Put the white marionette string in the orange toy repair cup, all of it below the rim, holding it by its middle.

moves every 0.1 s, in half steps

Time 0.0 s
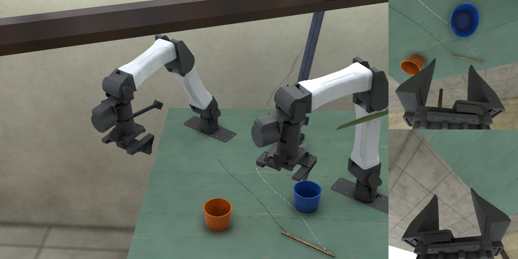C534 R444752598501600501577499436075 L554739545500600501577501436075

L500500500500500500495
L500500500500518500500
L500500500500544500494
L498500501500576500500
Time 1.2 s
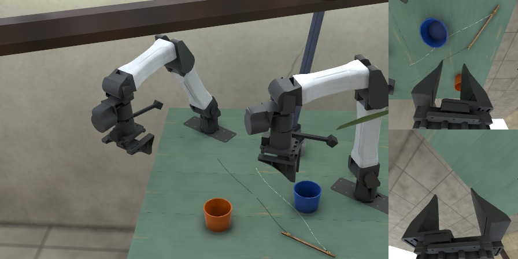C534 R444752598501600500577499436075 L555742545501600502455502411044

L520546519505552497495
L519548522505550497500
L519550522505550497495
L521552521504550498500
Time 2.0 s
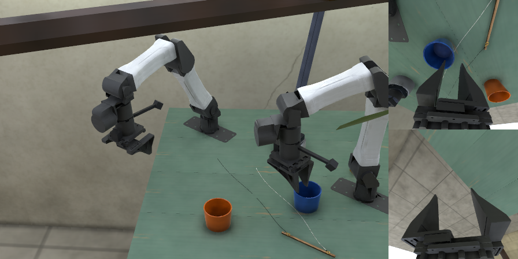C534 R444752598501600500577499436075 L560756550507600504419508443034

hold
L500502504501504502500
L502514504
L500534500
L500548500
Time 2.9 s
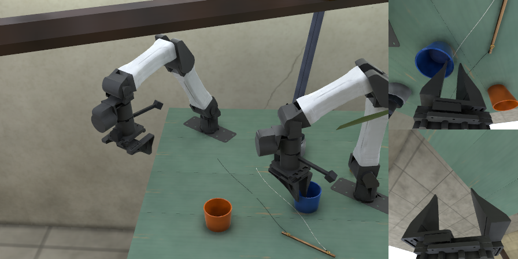C534 R444752598501600500577499436075 L560766550506600504418507444027

L503520501501500497496
hold
L503508501502502499496
hold
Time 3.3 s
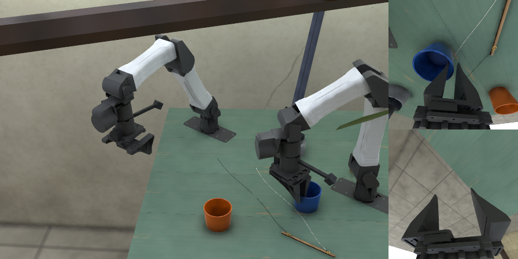C534 R444752598501600500577499436075 L561768550506600504418507444019

L503508501502502499496
L501506502
L501504502502500499496
hold
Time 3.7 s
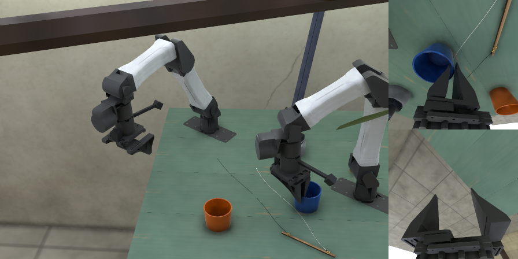C534 R444752598501600500577499436075 L561768550506600504417507444011

L501504502502500499497
hold
L500504500500500500497
hold
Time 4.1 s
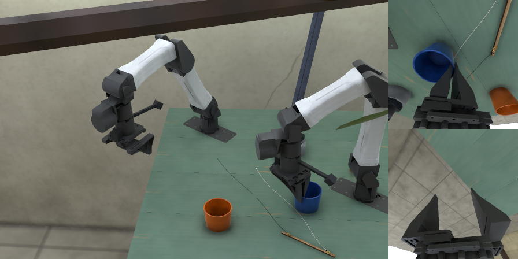C534 R444752598501600500577499436075 L561768550506600504417507444005

hold
L501504502502500499506
hold
hold
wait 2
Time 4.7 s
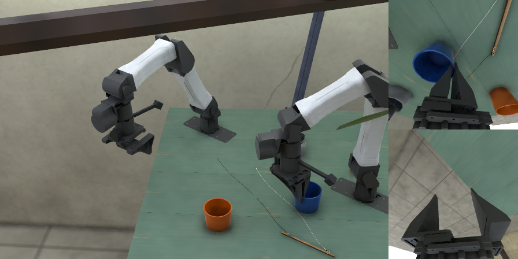C534 R444752598501600500577499436075 L561768550506600504417507444005

L500490500
L502478499
L509472496
L514472489
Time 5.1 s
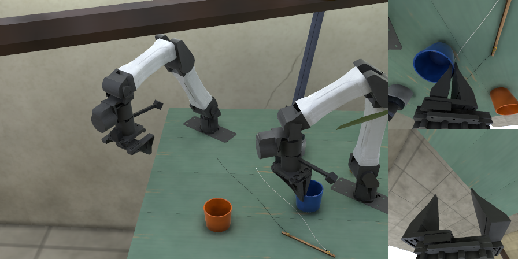C534 R444752598501600500577499436075 L563766550508600504418509444005

L524480482
L530492479
L532508483
L530522488
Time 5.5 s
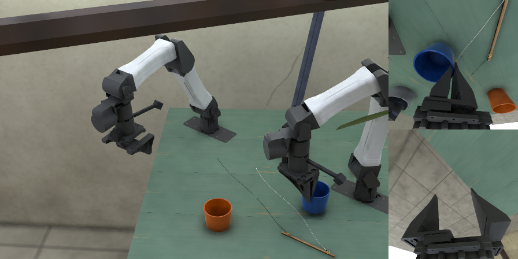C534 R444752598501600500577499436075 L567765547506600504417508444005

L519526493
L509524496500500500517
L504516498
hold
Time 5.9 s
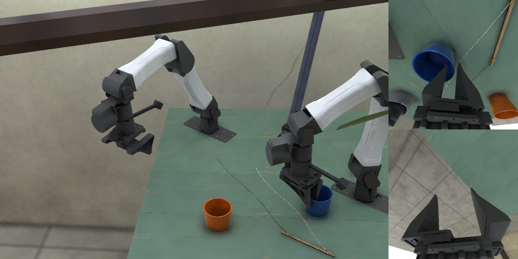C534 R444752598501600500577499436075 L568769546507600504418508444022

hold
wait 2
L501476497
L500448496
L495422494
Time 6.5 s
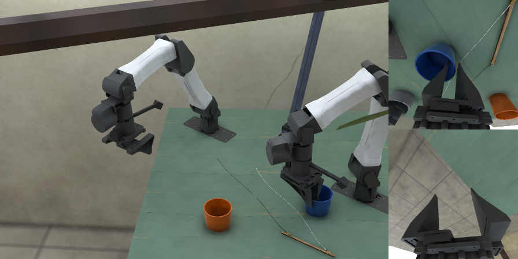C534 R444752598501600500577499436075 L569766546508600505418510444022

L486412498498500505508
L470424525496500506500
L451446559495500509500
L430480585494500510500
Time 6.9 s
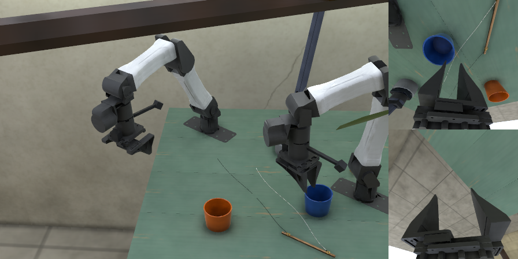C534 R444752598501600500577499436075 L564754550504600503417506444030

L421516589493500508500
L437558563494500505500
L465588533495500504500
L494596510
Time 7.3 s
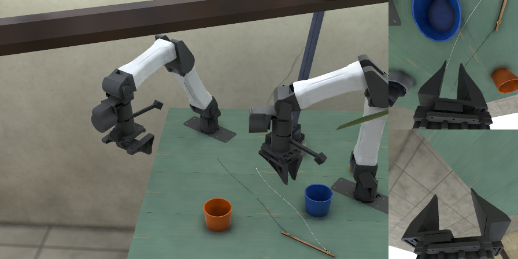C534 R444752598501600500577499436075 L553761561500600501417500444030

L513588498
L514558498
L510532497
L505514497
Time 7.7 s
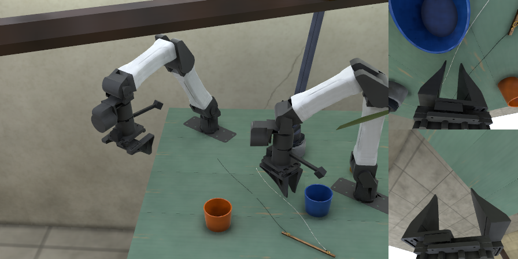C534 R444752598501600500577499436075 L554771561499600500417500444030

hold
L505510497499500498490
L504526494
L500538491
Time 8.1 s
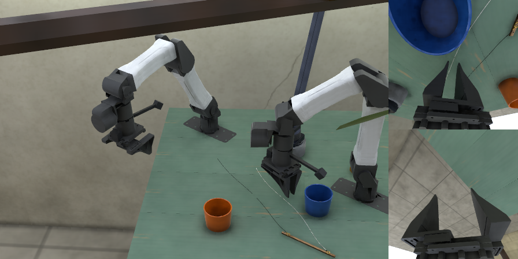C534 R444752598501600500577499436075 L555772561499600501417500444020

L497542490
L498536492
L499530494
L502526495
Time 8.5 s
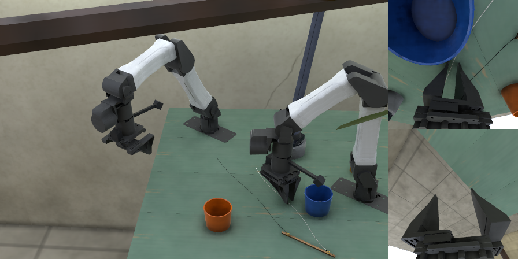C534 R444752598501600500577499436075 L554778560499600501417500444020

L503526496
L505524496
L505526496
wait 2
L505526496499500498496
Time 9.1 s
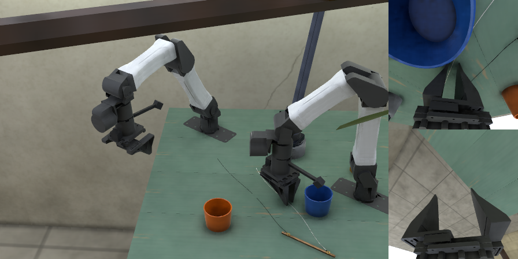C534 R444752598501600500577499436075 L554779560499600501417500444019

hold
L501526493497500499496
hold
L498526492496502500497
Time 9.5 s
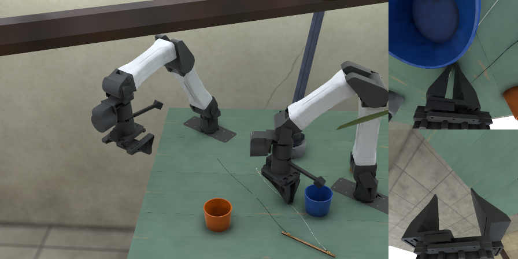C534 R444752598501600500577499436075 L555779561501600502418502443009

hold
L495524489496502500497
hold
L492524488495502503497
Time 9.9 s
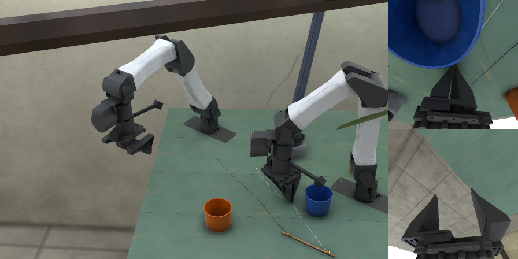C534 R444752598501600500577499436075 L555779561501600502418502443000

hold
L494514487
L494496487
L494468487494502505500
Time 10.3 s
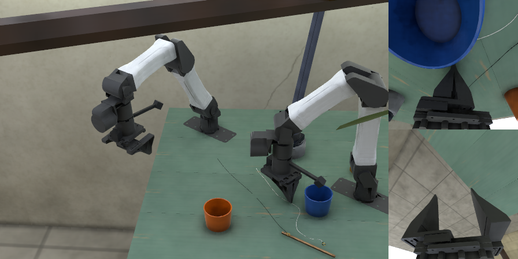C534 R444752598501600500577499436075 L555779561501600502418502443000

L492436488494502510500
L487406491495502518500
L483390493496502524500
L488386494494500525500
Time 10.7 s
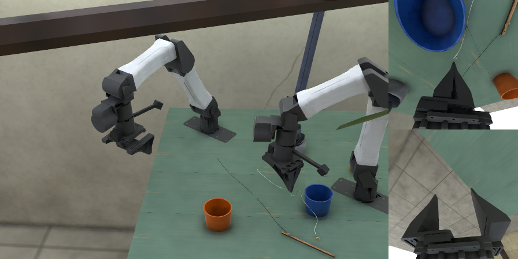C534 R444752598501600500577499436075 L554765560493600500418494444000

L497388495495500522500
L501390497495500522500
L503388501497502521500
L501388502497500521500
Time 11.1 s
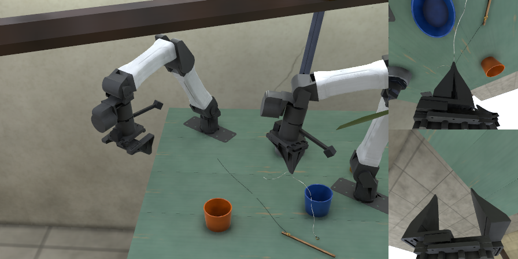C534 R444752598501600500577499436075 L554747560481598498419483444000

L503386501497500521500
L503394501496500520500
L505408502498500519500
L503426501498498514500
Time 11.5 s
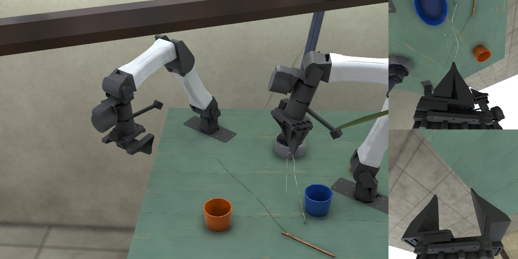C534 R444752598501600500577499436075 L554731560471596497421474445000

L502440499497498512500
L502450499496498511500
L502458499498500510500
L503468501
